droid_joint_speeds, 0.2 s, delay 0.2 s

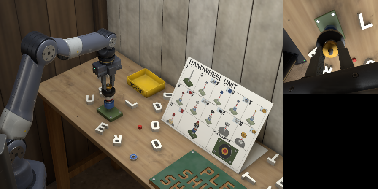R joints 44 39 66 0 75 -74, 439 -364 979, 0 0 -100, 51 -86 0, 27. Torso joints 458. Base. Camera -1140 -375 2153, 79 -6 -61, -8 -100 0

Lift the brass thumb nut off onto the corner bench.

[0.00, 0.00, -0.01, 0.00, 0.01, -2.08, 1.00, 0.000, 0.000, 0.000, 0.00]
